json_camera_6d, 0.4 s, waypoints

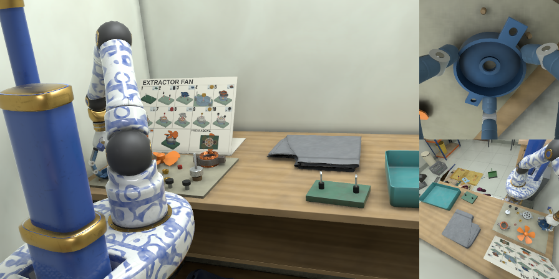R -340 104 1567, 12 94 33, -89 -5 46, 69, tips 0 -43 146, 37 22 146, -36 22 146. Base. Camera 595, -10 -94 -32
{"arm": {"position": [-0.340, 0.104, 1.567], "rotation": [-0.447, 0.343, -0.826, -0.887, -0.048, 0.460], "gripper": 0.069, "thumb": [0.000, -0.043, 0.146], "index": [0.037, 0.022, 0.146], "middle": [-0.036, 0.022, 0.146]}, "base": [0.000, 0.000, 0.000]}

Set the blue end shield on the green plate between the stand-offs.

{"arm": {"position": [-0.300, 0.069, 1.530], "rotation": [-0.557, 0.334, -0.760, -0.822, -0.091, 0.562], "gripper": 0.055, "thumb": [0.000, -0.026, 0.142], "index": [0.017, 0.010, 0.140], "middle": [-0.015, 0.009, 0.139]}, "base": [0.000, 0.000, 0.000]}
